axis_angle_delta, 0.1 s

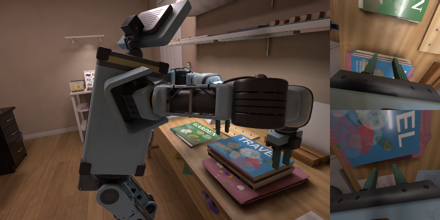R 477 -393 125, 0 -1 -100, 100 9 0, 41. L 451 -82 125, 0 1 -100, 100 7 0, 42. Base. Camera -56 -816 535, 27 91 -31, 95 -31 -7

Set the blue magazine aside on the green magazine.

right position: 0.0 -0.1 -1.7; rotation: -0.98 -0.16 -0.10 0.4; gripper: 7.0
left position: -0.1 0.4 -1.6; rotation: 0.41 0.89 0.20 0.1; gripper: 7.0
base: 0.0 0.0 0.0
